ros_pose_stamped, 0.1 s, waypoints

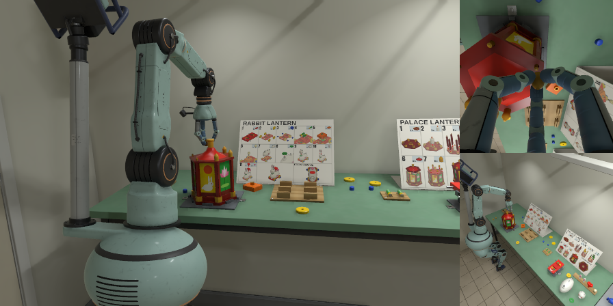R 367 -30 1019, 0 1 -100, 88 -47 -1, 9, tips 0 -10 146, 12 7 145, -12 7 146. Base. Camera -952 -478 1274, 94 25 -21, 25 -97 -4
pose: {position: {x: 0.3671, y: -0.0304, z: 1.0186}, orientation: {x: -0.856, y: -0.517, z: 0.000, w: 0.004}}
gripper: {position: 0.0092}
thumb: {thumb_x: 0.0000, thumb_y: -0.0100, thumb_z: 0.1456}
index: {index_x: 0.0117, index_y: 0.0071, index_z: 0.1454}
middle: {middle_x: -0.0120, middle_y: 0.0075, middle_z: 0.1457}
base: {forward: 0.0000, left: 0.0000, turn_left: 0.000}

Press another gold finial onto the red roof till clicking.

pose: {position: {x: 0.3674, y: -0.0299, z: 1.0185}, orientation: {x: -0.856, y: -0.516, z: 0.000, w: 0.000}}
gripper: {position: 0.0199}
thumb: {thumb_x: 0.0000, thumb_y: 0.0138, thumb_z: 0.1295}
index: {index_x: -0.0174, index_y: -0.0106, index_z: 0.1214}
middle: {middle_x: 0.0173, middle_y: -0.0103, middle_z: 0.1215}
base: {forward: 0.0000, left: 0.0002, turn_left: 0.000}
